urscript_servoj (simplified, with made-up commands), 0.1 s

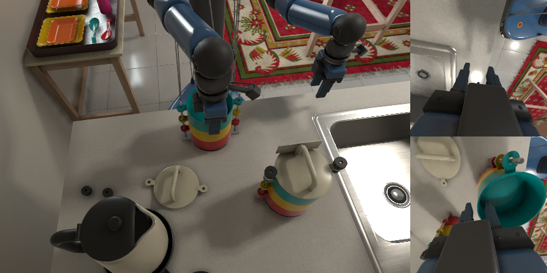R joints -22 46 59 0 -105 105, 637 10 150, 0 0 -100, -99 -12 0, 30. L joints 21 7 104 0 -111 -104, 444 355 56, 0 0 -100, -99 -12 0, 40. Torso joints 802. Base. Camera 1016 2 724, -51 -2 -86, 1 100 -3
right: servoj([-0.3864, 0.7943, 1.0343, -0.0025, -1.8312, 1.8347])
right: rq_move(173)
left: servoj([0.3664, 0.1199, 1.8175, 0.0029, -1.9378, -1.8184])
left: rq_move(146)
set_torso([0.802])
set_base([0.000, 0.000, 0.0000])

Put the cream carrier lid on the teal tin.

right: servoj([-0.3863, 0.7965, 1.0388, -0.0025, -1.8379, 1.8346])
